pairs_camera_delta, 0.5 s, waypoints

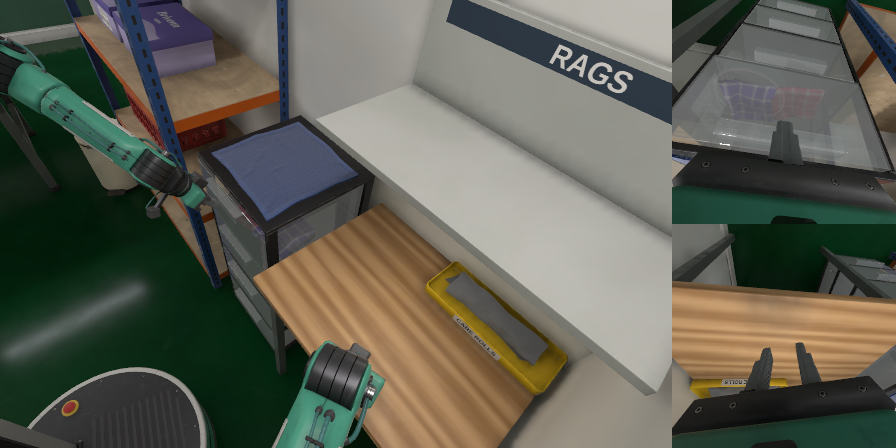R 35 271 646, 15 34 93, -82 -47 31, 32. L -340 -58 963, 33 31 89, -64 -62 45, 0. Base. Camera 1575, 9 -65 -76

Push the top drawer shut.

R: position x=+0 y=+0 z=+0 rotation rx=+0.1 ry=+0.0 rz=+0.0 | L: position x=+1 y=-1 z=+2 rotation rx=+0.1 ry=+0.1 rz=-0.1
